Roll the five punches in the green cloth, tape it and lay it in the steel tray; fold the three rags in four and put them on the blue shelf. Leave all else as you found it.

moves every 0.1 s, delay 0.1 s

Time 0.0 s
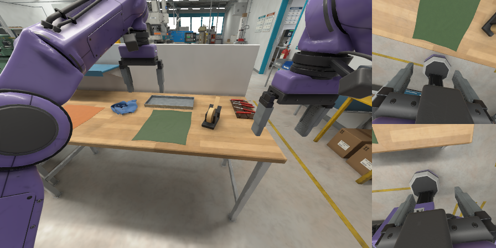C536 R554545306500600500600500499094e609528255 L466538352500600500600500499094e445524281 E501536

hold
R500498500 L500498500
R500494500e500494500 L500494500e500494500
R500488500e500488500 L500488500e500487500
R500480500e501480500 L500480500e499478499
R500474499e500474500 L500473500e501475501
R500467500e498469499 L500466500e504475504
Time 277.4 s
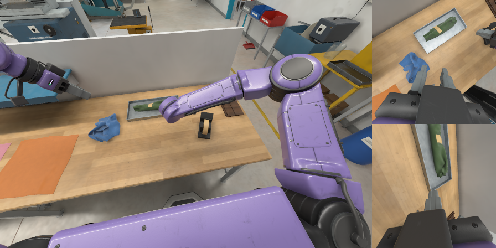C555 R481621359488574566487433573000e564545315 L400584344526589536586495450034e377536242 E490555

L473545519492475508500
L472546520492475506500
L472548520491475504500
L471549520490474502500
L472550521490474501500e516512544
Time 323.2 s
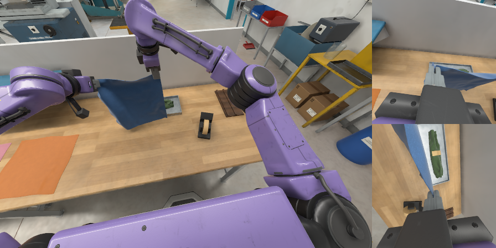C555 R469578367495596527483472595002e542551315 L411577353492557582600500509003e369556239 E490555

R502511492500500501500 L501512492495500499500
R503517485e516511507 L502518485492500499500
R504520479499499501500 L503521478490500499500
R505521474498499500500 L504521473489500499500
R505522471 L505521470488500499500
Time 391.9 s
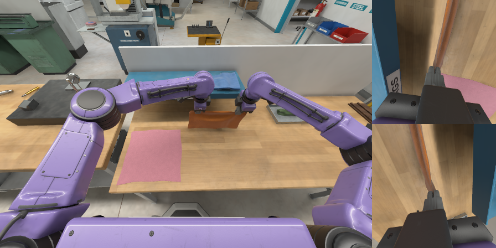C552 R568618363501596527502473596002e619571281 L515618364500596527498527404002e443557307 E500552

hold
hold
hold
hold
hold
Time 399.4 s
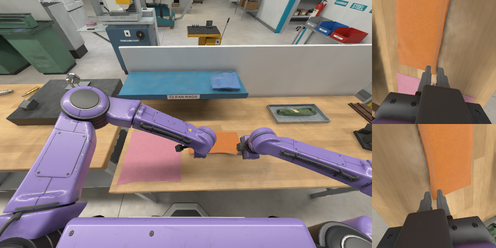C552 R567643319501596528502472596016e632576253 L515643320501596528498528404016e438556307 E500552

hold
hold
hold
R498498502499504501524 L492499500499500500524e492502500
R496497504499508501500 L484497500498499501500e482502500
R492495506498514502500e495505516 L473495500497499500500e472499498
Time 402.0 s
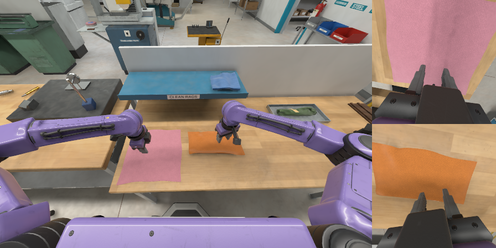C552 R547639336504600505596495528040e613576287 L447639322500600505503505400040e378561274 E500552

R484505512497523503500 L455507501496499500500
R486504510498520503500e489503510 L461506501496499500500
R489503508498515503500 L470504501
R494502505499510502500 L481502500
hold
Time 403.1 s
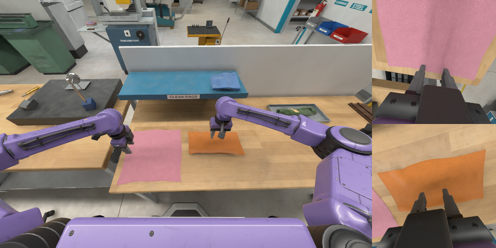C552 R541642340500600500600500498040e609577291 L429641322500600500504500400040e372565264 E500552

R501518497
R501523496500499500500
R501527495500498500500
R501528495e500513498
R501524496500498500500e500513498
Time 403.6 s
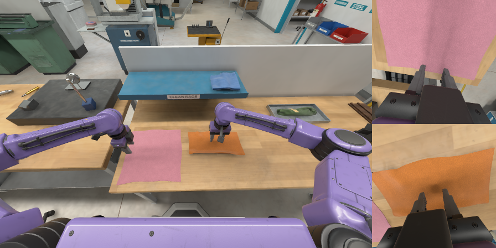C552 R541650339500600500600500500040e609580291 L429641322500600500504500400040e372565264 E500552

R500519497e500511498
R500511498
R500506499
hold
hold
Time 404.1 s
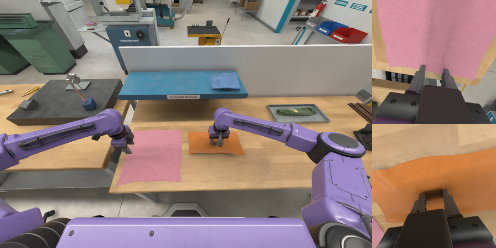C552 R541655338500600500600500501040e608583291 L429641322500600500504500400040e372565264 E500552

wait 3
R500501500
R500502500
R500503500
R500503500
R500503500
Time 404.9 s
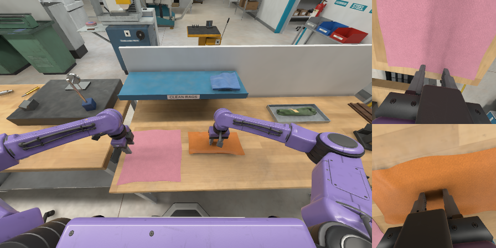C552 R541656338500600500600500501040e608583291 L429641322500600500504500400040e372565264 E500552

R500503500
R500503500
hold
R500503500
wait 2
R500503500500500500497
hold
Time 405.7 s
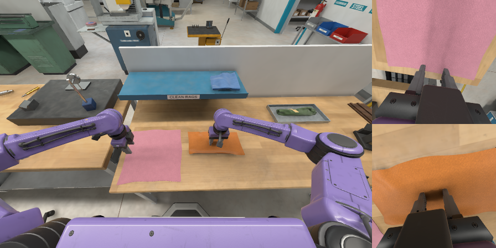C552 R541656338500600500600500501040e608583291 L429641322500600500504500400040e372565265 E500552

R500503500500500500497
R501502500
R501502500500500500497
hold
R500503500500500500497
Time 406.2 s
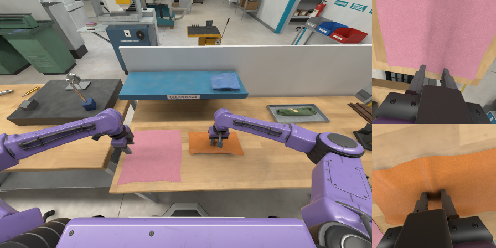C552 R541656338500600500600500501032e608583291 L429641322500600500504500400040e372565265 E500552

hold
R500502500500500500497
hold
R501503500500500500497
hold
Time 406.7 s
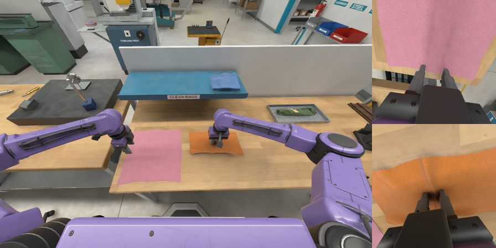C552 R541656338500600500600500501025e608583291 L429641322500600500504500400040e372565265 E500552

R501502500500500500497
hold
R500503500499500500497
hold
R500503500500500500497
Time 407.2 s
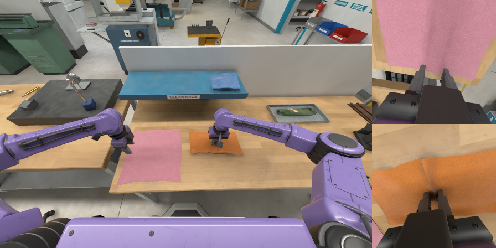C552 R541656338500600500600500501021e608583291 L429641322500600500504500400040e372565265 E500552

R500502500
R501502500500500500497
hold
R501503500500500500497
hold
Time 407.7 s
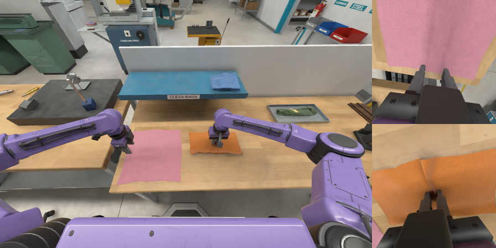C552 R541656338500600500600500501013e608583291 L429641322500600500504500400040e372565265 E500552

R501503500500500500497
hold
R500502500499500500497
hold
R500503500500500499497
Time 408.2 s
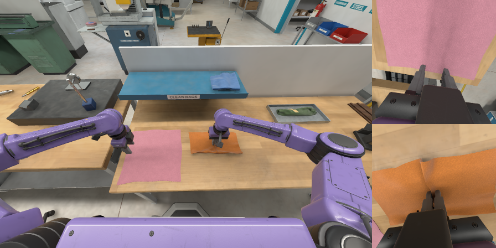C552 R541656338500600500600500501007e608583291 L429641322500600500504500400040e372565265 E500552

hold
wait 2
R500502500
hold
hold
R500503500
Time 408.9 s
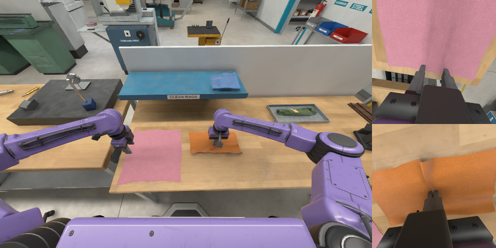C552 R541656338500600500600500501002e608583291 L429641322500600500504500400040e372565265 E500552

hold
hold
R500502500
hold
R500503500
hold
hold
R500502500
hold
hold
R500503500
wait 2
R500498500
R501495500
R501490500
R500484500500501501500
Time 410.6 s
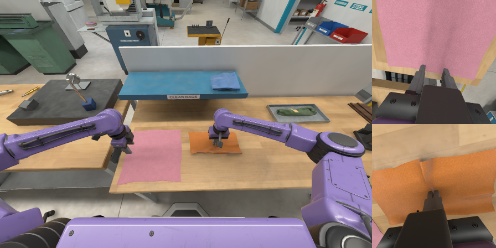C552 R541655338500600500600500501002e608582291 L429641322500600500504500400040e372565264 E500552

R500481500
R500480500
R501483500499500500500
R500487500
R500492500
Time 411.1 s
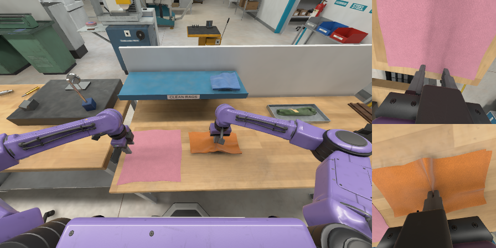C552 R541648338500600500600500501002e609579291 L429641322500600500504500400040e372565264 E500552

hold
hold
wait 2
R500503500
R500506500e499506500
R500510500e500508499
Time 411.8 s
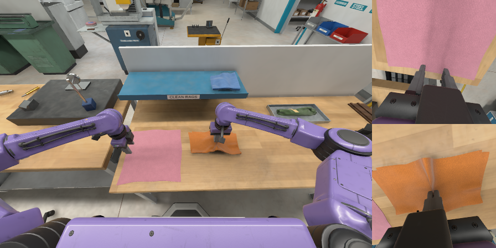C552 R541648338500600499600500501002e609578291 L429641322500600500504500400040e372565264 E500552

R500513500501500500500
R500513500
R500511499
hold
hold
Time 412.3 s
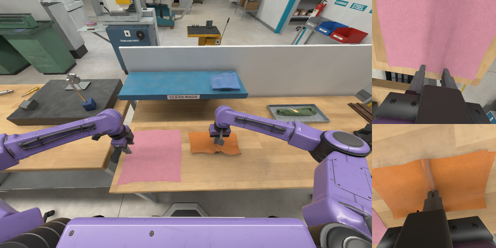C552 R541652338500600500600500501002e609581291 L429641322500600500504500400040e372565264 E500552

hold
hold
R500500500500500500540
R500500500500500500540
R500500500500500500540
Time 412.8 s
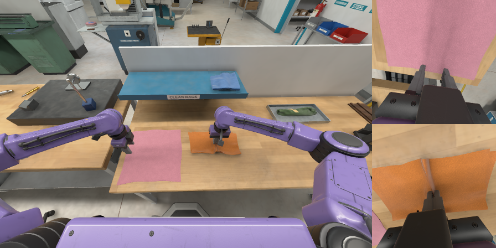C552 R541653338500600500600500501035e609581291 L429641322500600500504500400040e372565264 E500552

R500500500500500500520
hold
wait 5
R500500497500500500497
R500501494
R501503490500500499500
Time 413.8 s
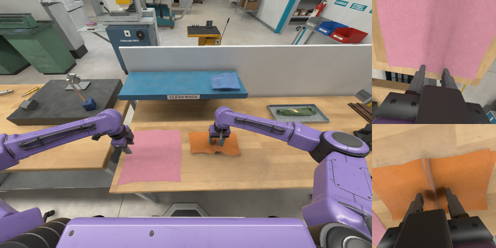C552 R541653337500600500600500501052e609581290 L429641322500600500504500400040e372565264 E500552

R501505488500500499497
R501507490
R500508493500500500497
R500506496
R500504498
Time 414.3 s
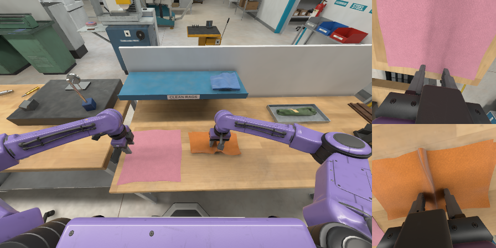C552 R541655334500600500600500501046e610581290 L429641322500600500504500400040e372565264 E500552

hold
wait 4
R500501500
R500502500
hold
R500502500
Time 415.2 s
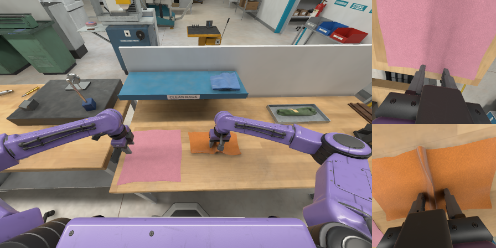C552 R541656334500600500600500501046e610582289 L429641322500600500504500400040e372565264 E500552

hold
hold
R500502500
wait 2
R500502500500500500497
hold
R500502500500500500497
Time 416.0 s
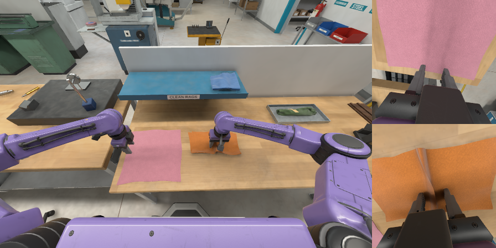C552 R541656334500600500600500501043e610582290 L429641322500600500504500400040e372565265 E500552

hold
R501502500499500500497
hold
R501502500500500499497
hold
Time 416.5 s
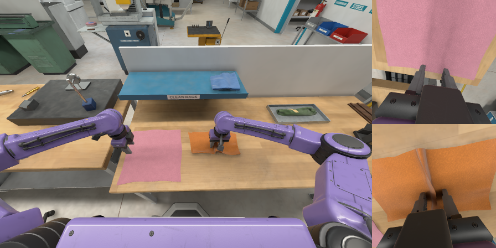C552 R541656334500600500600500501035e610582290 L429641322500600500504500400040e372565265 E500552

R500503500500500500497
hold
R501503500499500500497
R501502500
R501502500500500499497
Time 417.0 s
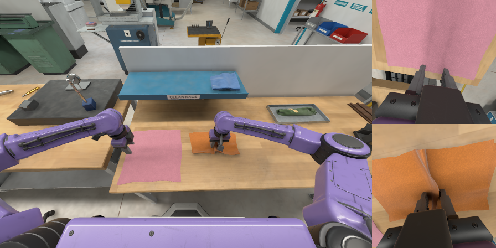C552 R541656334500600500600500501030e610582290 L429641322500600500504500400040e372565265 E500552

hold
R501503500500500500497
hold
R501503500500501500497
hold
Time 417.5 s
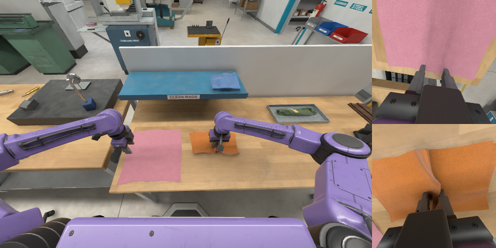C552 R541656334500600500600500501023e610582290 L430641322500600500504500400040e372565265 E500552

R501502500500500499497
R501503500
R501503499499500500497
hold
R501503499500500500497
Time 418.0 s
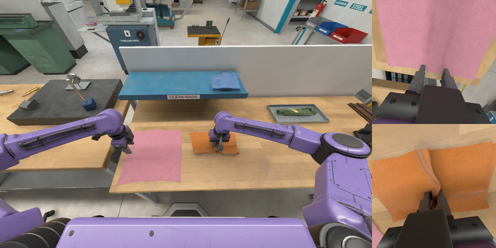C552 R541656334500600500600500501019e610582290 L430641322500600500504500400040e372565265 E500552

hold
R501503500500500500497
hold
hold
hold
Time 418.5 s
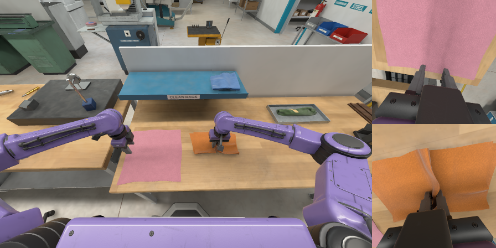C552 R541656334500600500600500501015e610582290 L430641322500600500504500400040e372565265 E500552

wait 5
R501502500
hold
R501503500
hold
hold
R501503500500500499493
R501503500500500499493
hold
hold
hold
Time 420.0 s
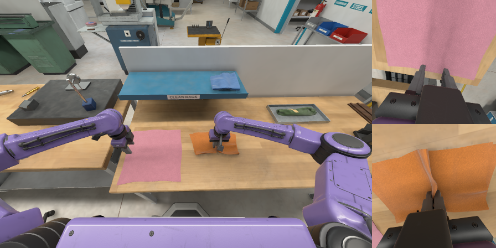C552 R541656334501600501600499501007e610582290 L430641322500600500504500400040e372565265 E500552

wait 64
R501503499499500500497
hold
hold
hold
R501502499
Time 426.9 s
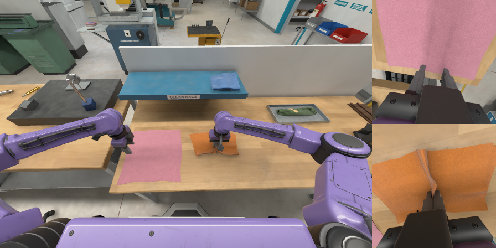C552 R541656334500600500600500501006e610582290 L430641322500600500504500400040e372565265 E500552

hold
hold
R500503500
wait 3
R500497500
R501492499
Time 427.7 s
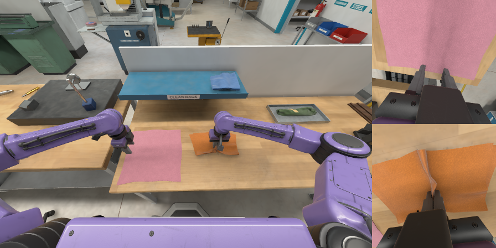C552 R541656334500600500600500501006e610581290 L429641322500600500504500400040e372565265 E500552

R501485499500501500500
R501478499
R500474499
R500473500
R500477500e503493498
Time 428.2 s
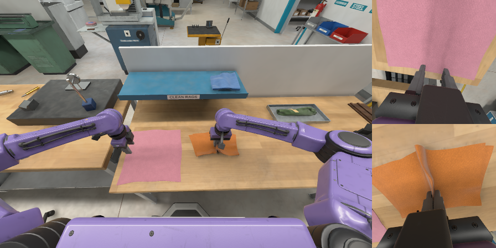C552 R542649334500600500600500500006e611577290 L429641322500600500504500400040e372565265 E500552

R500482500e503495498
R500489500
R500494500
hold
R500499500
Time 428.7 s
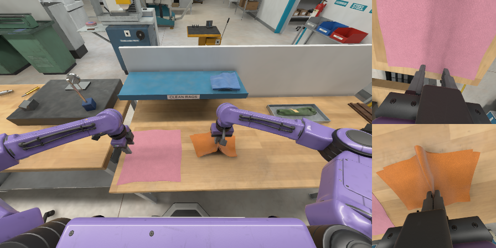C552 R542644334500600500600500500006e611576289 L429641322500600500504500400040e372565264 E500552

hold
hold
hold
hold
hold
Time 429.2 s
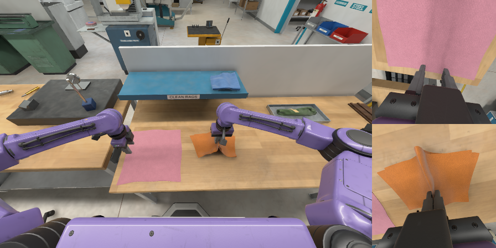C552 R542643334500600500600500500006e611576289 L429641322500600500504500400040e372565264 E500552

hold
hold
hold
hold
hold
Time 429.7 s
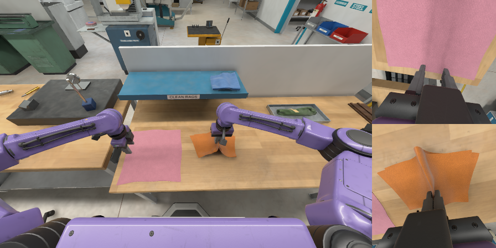C552 R542643334500600500600500500006e611576289 L429641322500600500504500400040e372565264 E500552

hold
hold
hold
hold
hold
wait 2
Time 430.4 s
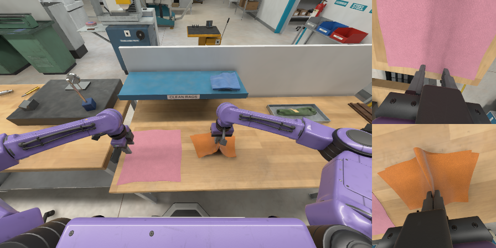C552 R542643334501600500600499500006e611576289 L429641322500600500504500400040e372565264 E500552

R500500500500500501500
hold
hold
hold
hold
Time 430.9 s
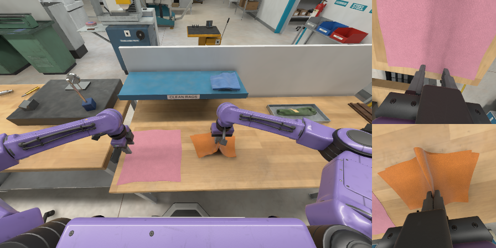C552 R542643334500600500600500500006e611576289 L429641322500600500504500400040e372565264 E500552

hold
hold
hold
hold
hold
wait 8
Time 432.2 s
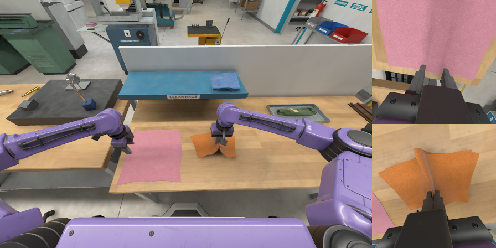C552 R542644334500600500600500500006e612576289 L429641322500600500504500400040e372565264 E500552

hold
hold
hold
R500494500
R500488500
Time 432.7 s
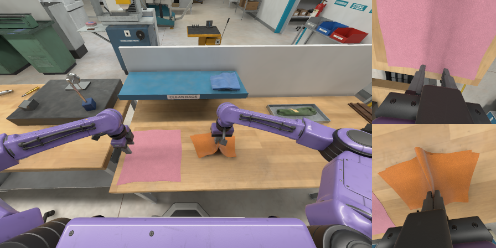C552 R542643334500600500600500500006e612576289 L429641322500600500504500400040e372565264 E500552

R500480500
R500474500
R500471500
R500469500e501488499
R500468500
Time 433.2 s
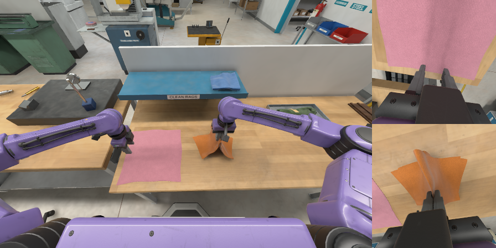C552 R542633334500600500600500500006e612571289 L429641322500600500504500400040e372565264 E500552

R500468500
R500467500
R500469500500499500500
R500473500
R500479500
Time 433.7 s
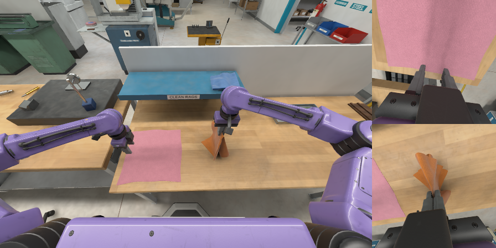C552 R542622334500600500600500501006e612565288 L429641322500600500504500400040e372565264 E500552

R501487500500500500500
hold
hold
hold
hold
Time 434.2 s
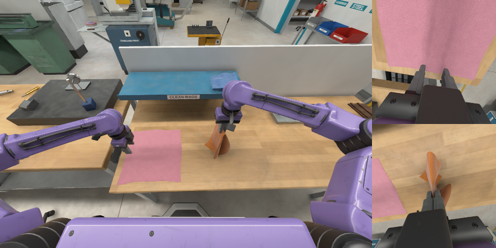C552 R542619334500600500600500501006e612564288 L429641322500600500504500400040e372565264 E500552

hold
hold
hold
hold
hold
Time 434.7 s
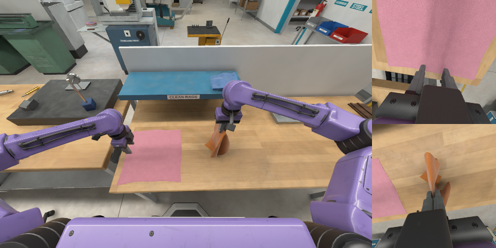C552 R542619334500600500600500501006e612564288 L429641322500600500504500400040e372565264 E500552

hold
hold
hold
hold
hold
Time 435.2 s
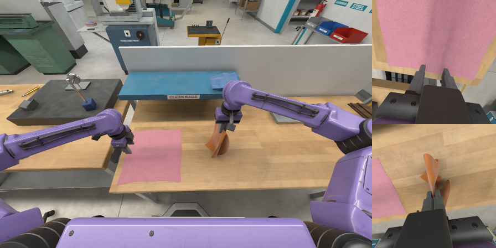C552 R542619334500600500600500501006e612564288 L429641322500600500504500400040e372565264 E500552

hold
hold
hold
hold
hold
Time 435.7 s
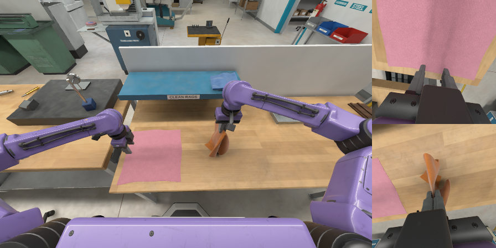C552 R542619334500600500600500501006e612564288 L429641322500600500504500400040e372565264 E500552

hold
hold
hold
hold
hold
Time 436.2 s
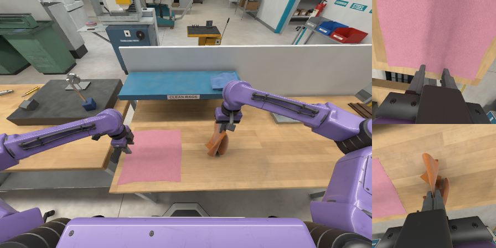C552 R542619334500600500600500501006e612564288 L429641322500600500504500400040e372565264 E500552

hold
hold
hold
hold
hold
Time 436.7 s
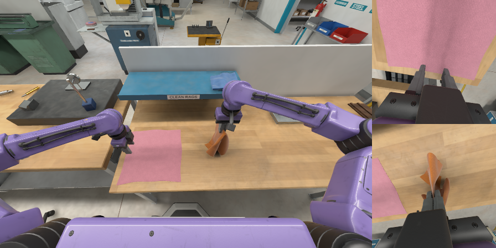C552 R542619334500600500600500501006e612564288 L429641322500600500504500400040e372565264 E500552

hold
hold
hold
hold
hold
